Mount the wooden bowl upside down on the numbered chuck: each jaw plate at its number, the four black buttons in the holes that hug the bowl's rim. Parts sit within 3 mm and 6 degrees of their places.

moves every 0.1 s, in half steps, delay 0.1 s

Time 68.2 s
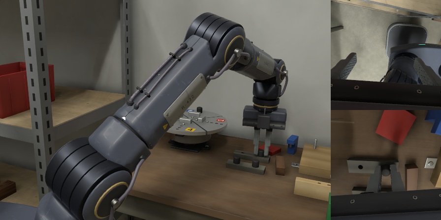C517 R568599478500600499596500471016e524517419 L373544459500600500595500468110e329501395

R497462499
R486438507
R471424514
R455422526
R440434533
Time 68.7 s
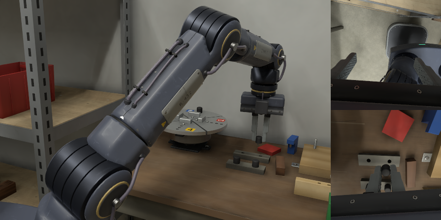C517 R564585481500600500596500471016e519512418 L373544458500600500595500468110e329501395

R430448540
R424458544
R419472545
R422486542
R445508530
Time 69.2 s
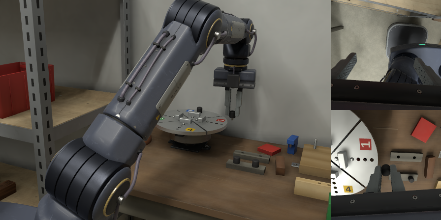C517 R544574493500600499596499471016e511509422 L373544459500600500595500468110e329501395

R471524514
R491518504
R497506499
hold
hold
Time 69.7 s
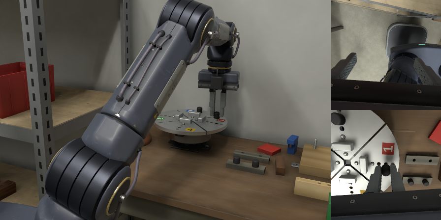C517 R538577496500600499596500471016e510509424 L373544459500600500595500468110e329501395

hold
R499504498
R500508500500502500500
R502510499500512500500
R501510497500522500500
R498510497502536499500
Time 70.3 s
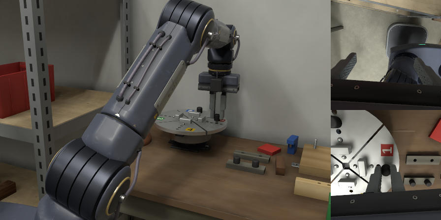C517 R538580496500600499593500463016e510509424 L373544459500600500595500468110e329501395

R499508498502548499500
R499508498500552500500
R499506498500548500500
R499502498501528502500
R501500497500510500500
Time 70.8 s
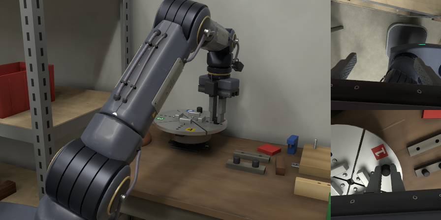C517 R538582496500600500571500430016e509509425 L373544459500600500595500468110e329501395

R501500497500502500500
hold
R499500498500498500514
hold
R499498498500500500500
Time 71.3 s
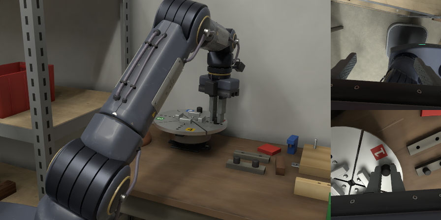C517 R538582496500600500571500429016e508509425 L373545459500600500595500468110e329501395

hold
hold
hold
hold
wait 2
R501476497
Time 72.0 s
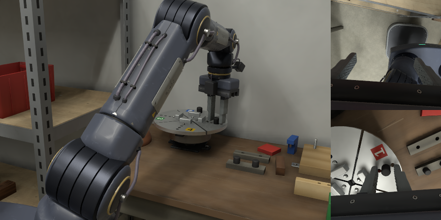C517 R538582496500600499570500429030e508509425 L373544459500600500595500468110e329501395

R504456492
R519456468500494500500
R536470442500488500500
R546498426500484500500
R549528419500482500500
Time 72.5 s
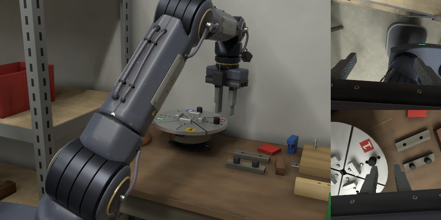C517 R545574485500600500576500435030e510504416 L373544458500600500595500468110e329501395

R549546422500482500500
R549552422500482500500
R545552427500484500500
R540554430500484500500
R530550448500488500500
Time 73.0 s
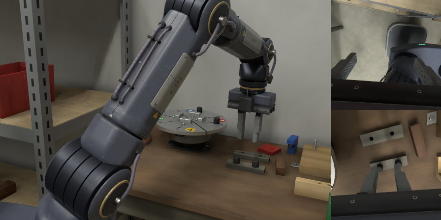C517 R558589465500600500586500448030e515503405 L373544459500600500595500468110e329501395

R518538469
R507520486
R501504494
hold
R499498498
R499500498
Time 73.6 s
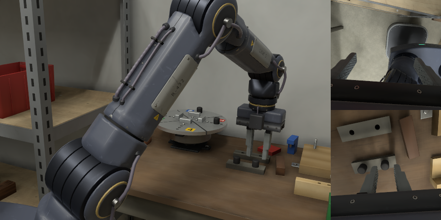C517 R561594461500600500587500450030e517503405 L373544459500600500595500468110e329501395

R497508499
R498516501
R498520501
R499520498500500500470
R499514498
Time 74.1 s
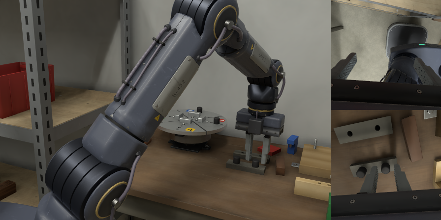C517 R560598461499600500587500450030e518505406 L373544459500600500595500468110e329501395

R499506498
hold
hold
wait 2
R499478498
R496454501
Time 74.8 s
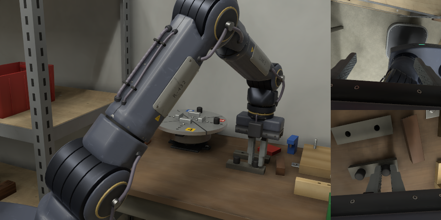C517 R560599461499600500587500450016e517504406 L373545459500600500595500468110e329501395

R483428507
R466414513
R443418526
R422438535
R409458544
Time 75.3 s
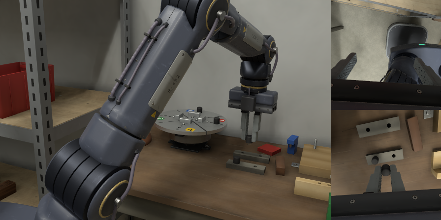C517 R551580466500600500587500450016e510499402 L373544458500600500595500468110e329501395

R406476543
R403486546
R401490547
R401496547
R406500543
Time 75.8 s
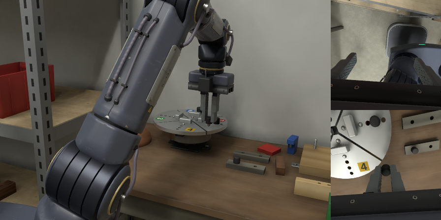C517 R525575479500600499587500450016e504497407 L373544459500600500595500468110e329501395

R429510533
R456516520
R478512507
hold
hold
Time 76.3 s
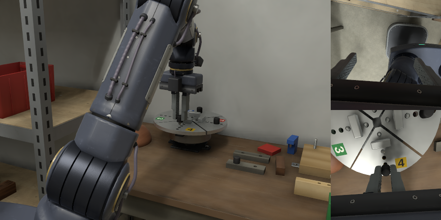C517 R511577486500600499587500450016e501497411 L373545459500600500595500468110e329501395

hold
hold
R500504500
R500508500500498500500
R501510497500488500500
R501510497500478500500
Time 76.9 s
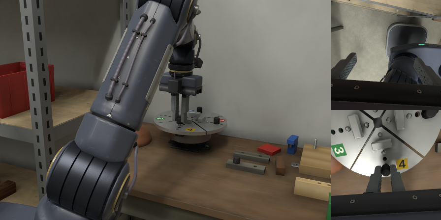C517 R511579486500600500589500454016e502498411 L373545459500600500595500468110e329501395

R501510497500464500500
R499510498500452500500
R499508498502450499500
R501506497502452499500
R501502497500470500500
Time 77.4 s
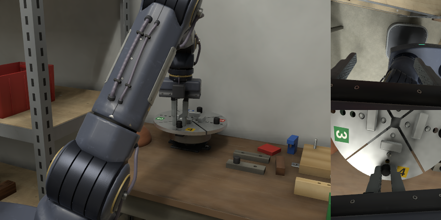C517 R511582486500600500600500493016e504498411 L373545459500600500595500468110e329501395

hold
R501500497500498500500
hold
hold
R501498497500500500514
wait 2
